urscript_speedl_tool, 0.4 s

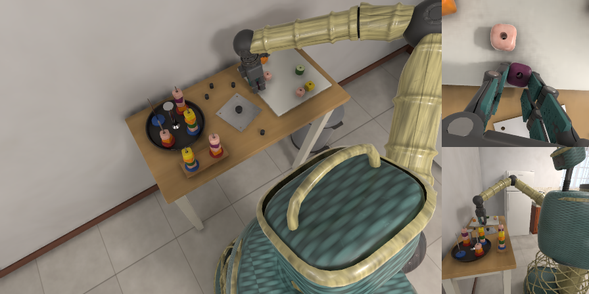R 94 868 702, 21 98 7, 33 0 -95, 30. Base. Camera 905, -5 90 44, 100 6 0

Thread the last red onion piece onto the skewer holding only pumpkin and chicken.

speedl(in_tool([0.003, 0.000, -0.011, 0.00, 0.00, 0.00]), a=5)
rq_move(191)
set_base([0.000, 0.000, 0.000])
